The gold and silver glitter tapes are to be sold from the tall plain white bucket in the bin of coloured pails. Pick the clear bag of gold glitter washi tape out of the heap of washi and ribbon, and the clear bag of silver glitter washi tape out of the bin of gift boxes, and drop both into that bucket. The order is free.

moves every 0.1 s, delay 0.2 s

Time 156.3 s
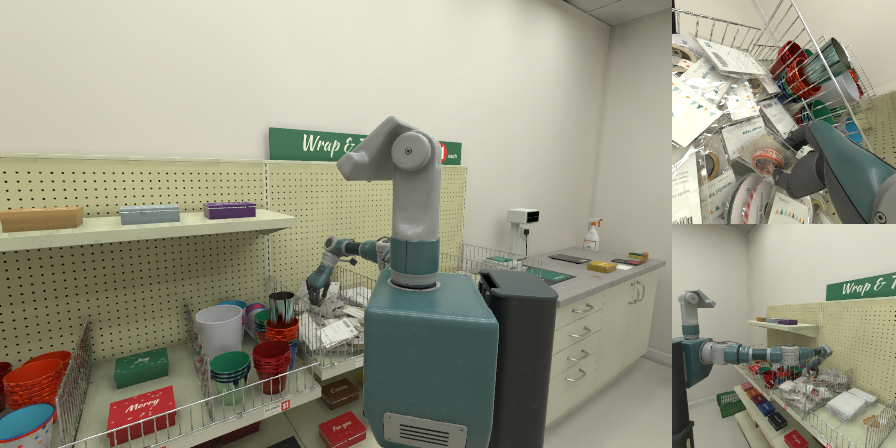C508 R486617553497598520440514422013t515534623i524561625m507562625r490541562l479540556e546556498

Re491498500
R502500498500500500500
hold
hold
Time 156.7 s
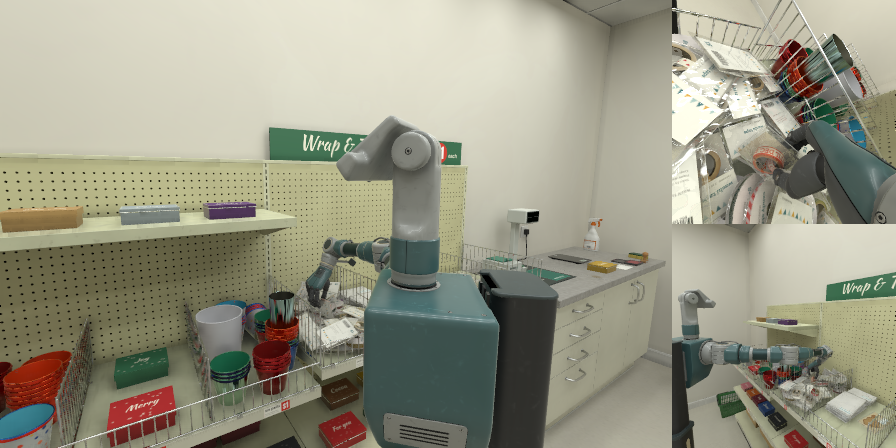C508 R486618553499598519440515421013t515534623i524561625m507562625r490541562l479540556e543556498

hold
hold
hold
hold
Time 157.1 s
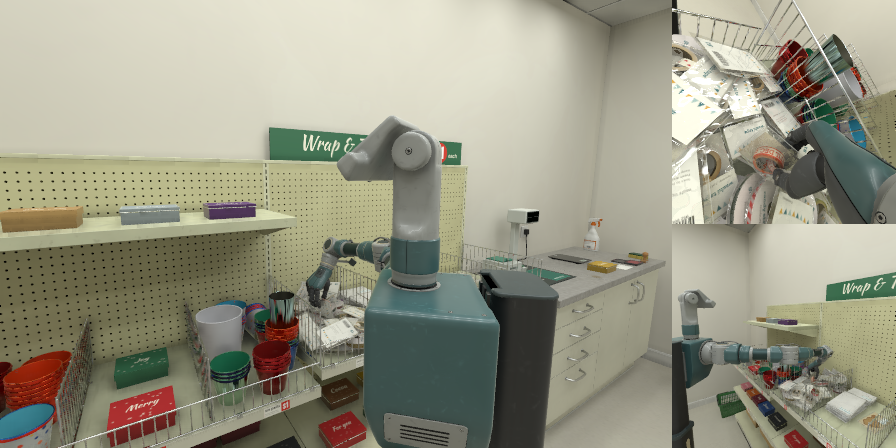C508 R486618553499598519440515421013t515534623i524561625m507562625r490541562l479540556e543556498

hold
hold
hold
hold
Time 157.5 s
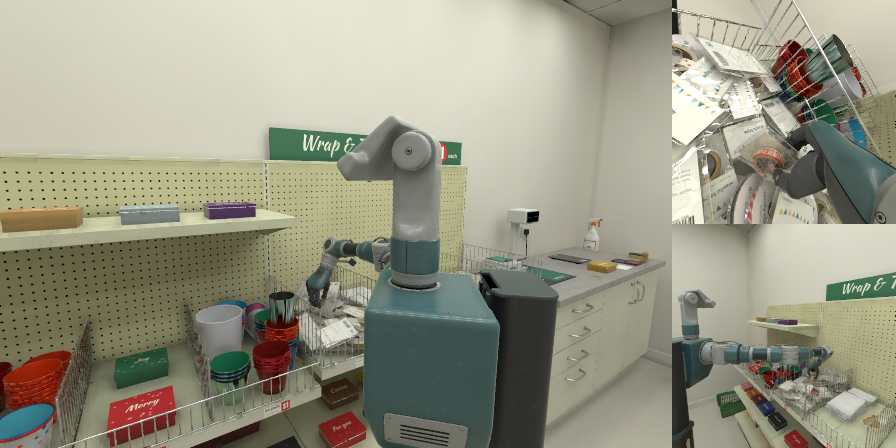C508 R486618553499598519440515421013t515534623i524561625m507562625r490541562l479540556e543556498

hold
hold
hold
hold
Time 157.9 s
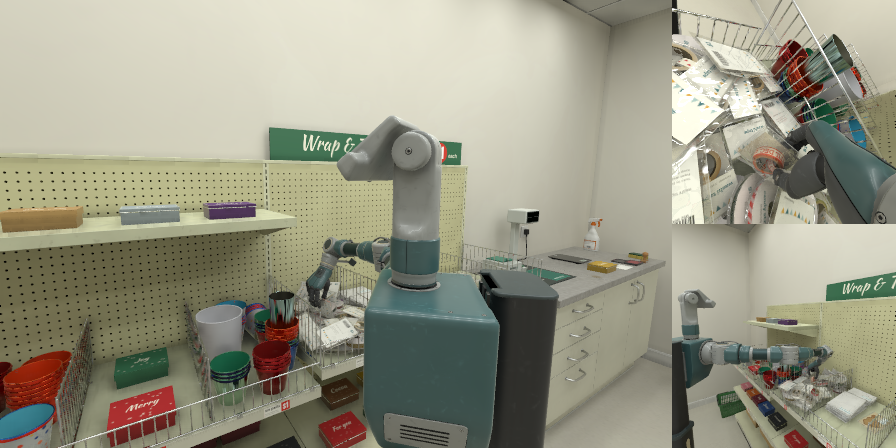C508 R486618553499598519440515421013t515534623i524561625m507562625r490541562l479540556e543556498

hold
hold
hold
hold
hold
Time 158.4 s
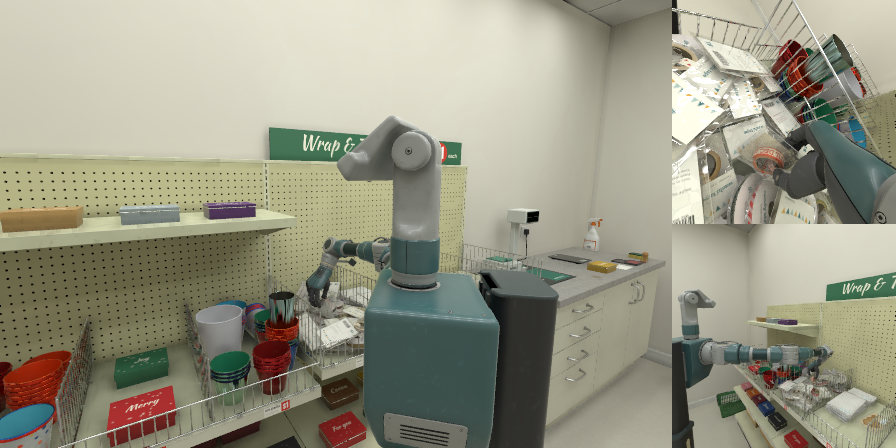C508 R486618553499598519440515421013t515534623i524561625m507562625r490541562l479540556e543556498

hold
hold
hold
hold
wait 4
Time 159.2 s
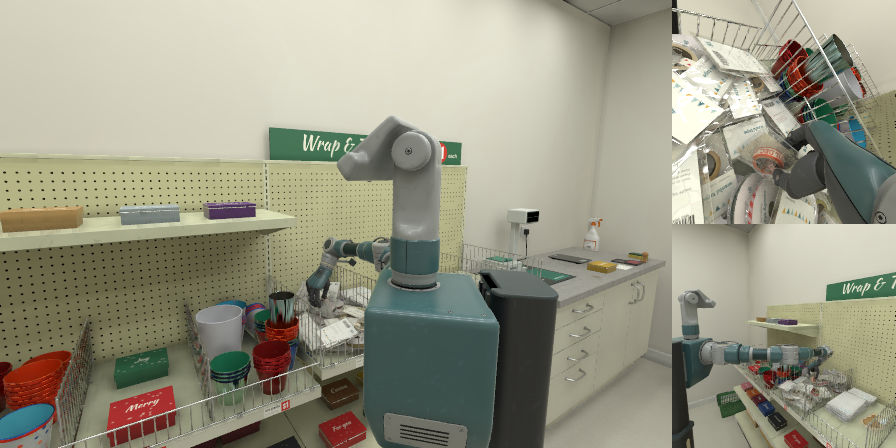C508 R486618553499598519440515421013t515534623i524561625m507562625r490541562l479540556e543556498

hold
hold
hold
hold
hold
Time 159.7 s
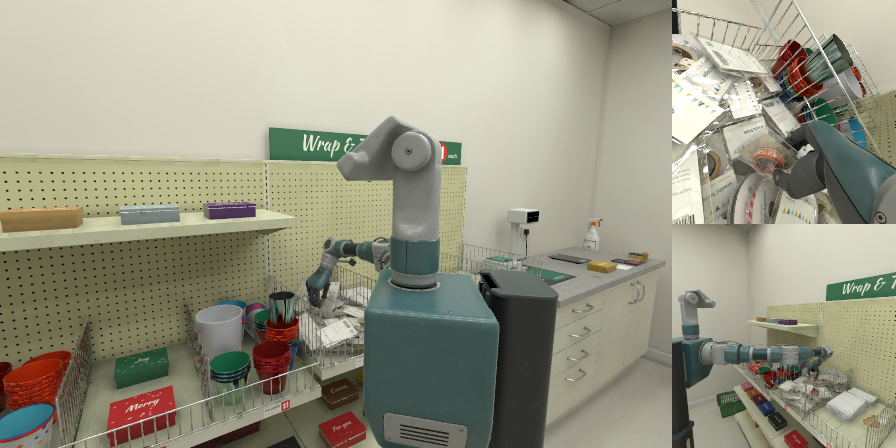C508 R486618553499598519440515421013t515534623i524561625m507562625r490541562l479540556e543556498

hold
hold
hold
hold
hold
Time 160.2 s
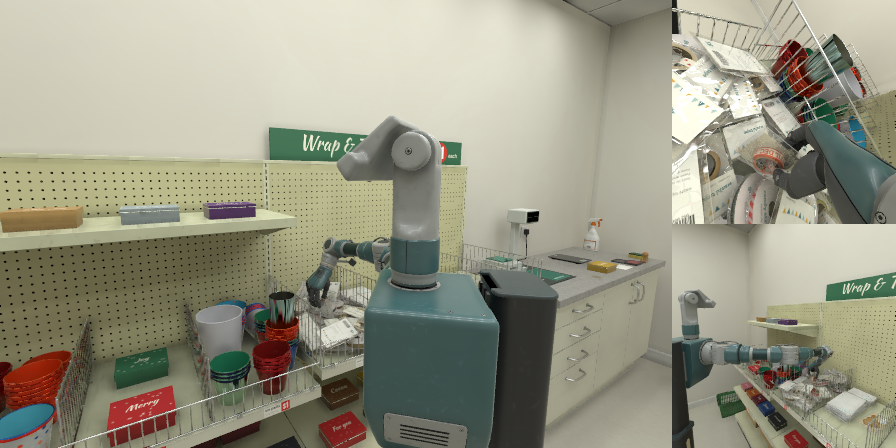C508 R486618553499598519440515421013t515534623i524561625m507562625r490541562l479540556e543556498

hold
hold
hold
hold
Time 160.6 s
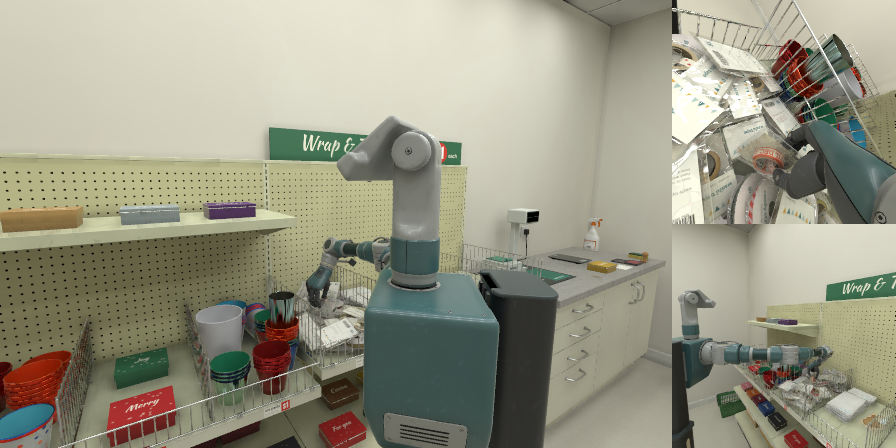C508 R486618553499598519440515421013t515534623i524561625m507562625r490541562l479540556e543556498

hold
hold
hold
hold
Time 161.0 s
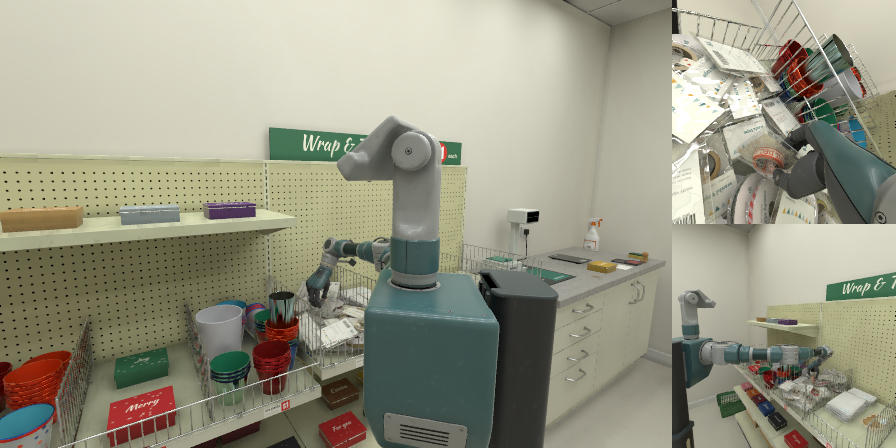C508 R486618553499598519440515421013t515534623i524561625m507562625r490541562l479540556e543556498

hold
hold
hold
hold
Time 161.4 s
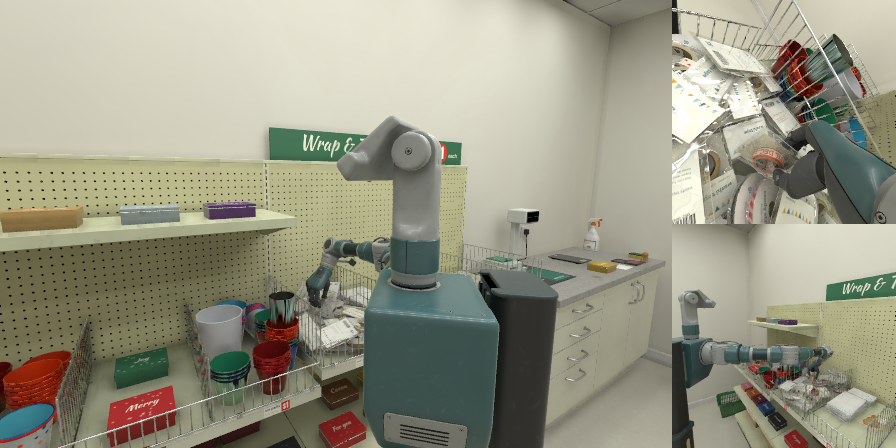C508 R486618553499598519440515421013t515534623i524561625m507562625r490541562l479540556e543556498

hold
R501498498
R501496498
R501495497
R501495496499500501500
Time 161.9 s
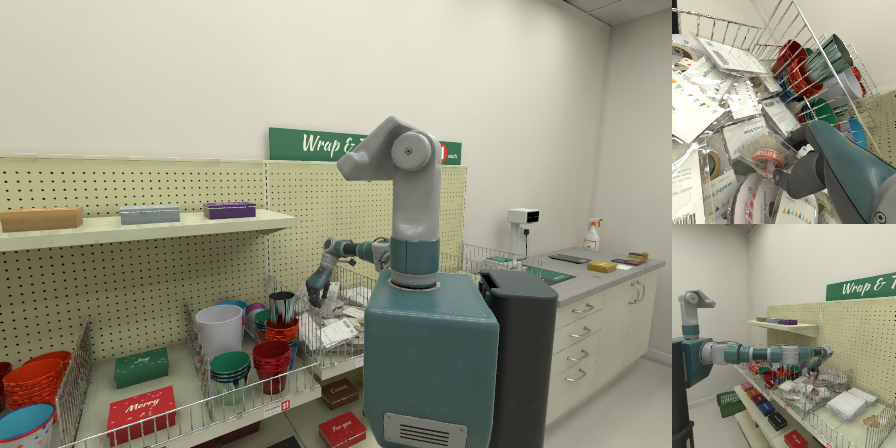C508 R486618553499598519440515421013t515534623i524561625m507562625r490541562l479540556e543556498

R500497495498500502500
R499498495497500502500
hold
hold
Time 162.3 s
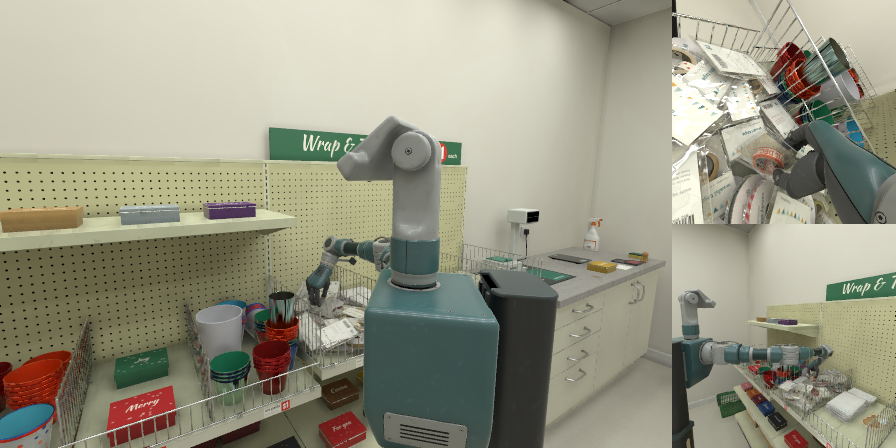C508 R486617553498598518440513421013t515534623i524561625m507562625r490541562l479540556e544556498

hold
hold
hold
R501499497
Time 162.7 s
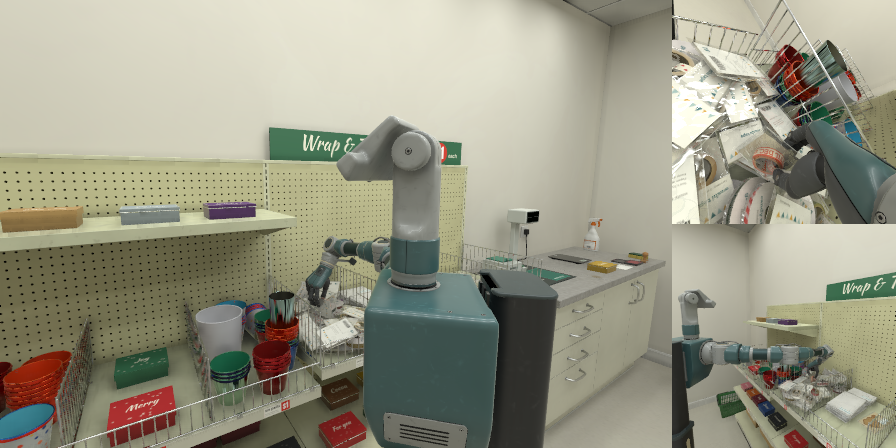C508 R485617552497599516440511421013t515534623i524561625m507562625r490541562l479540556e543556498

hold
R502498497
hold
R501499497
hold
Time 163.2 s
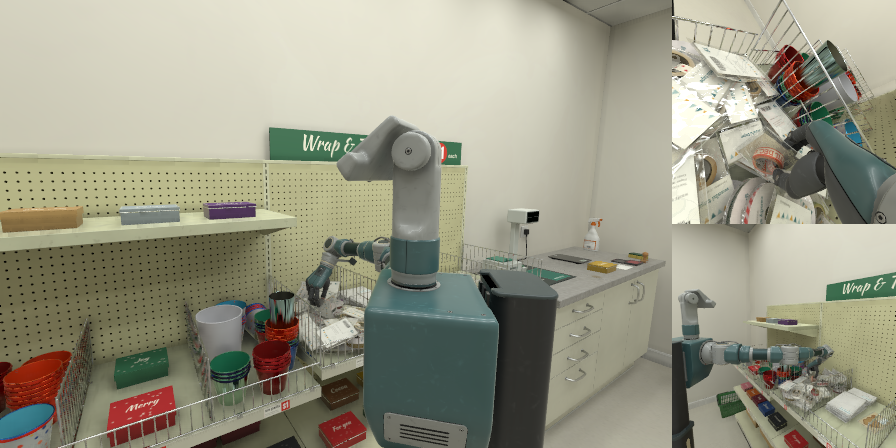C508 R485617552497599516440511421013t515534623i524561625m507562625r490541562l479540556e543556498

hold
hold
hold
hold
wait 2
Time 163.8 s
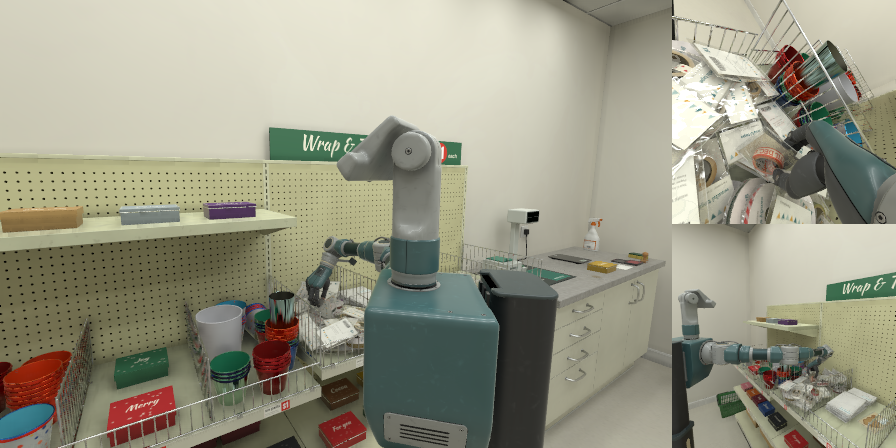C508 R485617552497599516440511421013t515534623i524561625m507562625r490541562l479540556e544556498

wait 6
R500500498501500499500
R499501497
R499502497502500498500
R500501497503500498500
R500500497504500497500
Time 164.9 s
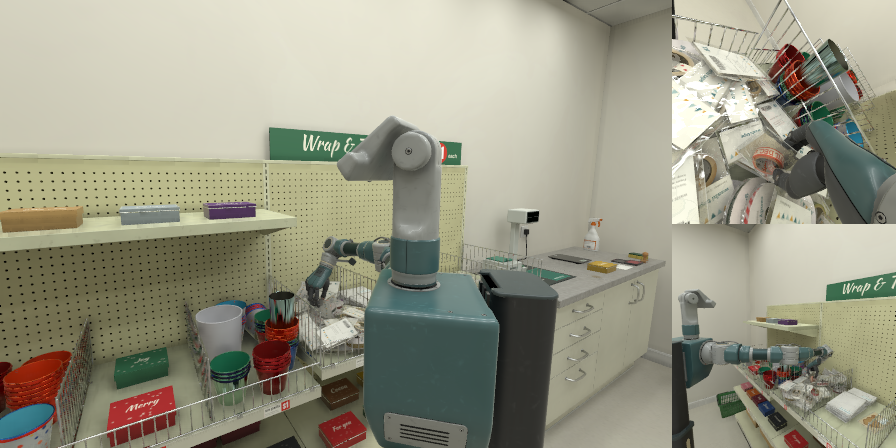C508 R485617552498599517440512421013t515534623i524561625m507562625r490541562l479540556e543556498

R500500497504500497500
R500500497504500497500
R500500497
hold
